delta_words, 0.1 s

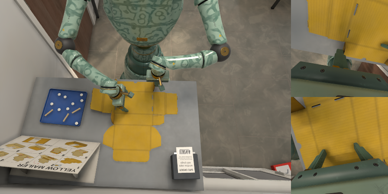R -112 1012 378, 31 95 -1, -4 0 -100, 88. L 55 969 466, 0 100 1, -100 0 4, 0. Base. Camera 1029, -1 93 37, 100 1 0

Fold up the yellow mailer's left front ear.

R down 14 away 1 tipaway 0 L left 35 down 14 tipaway 0 open 1 B500500500
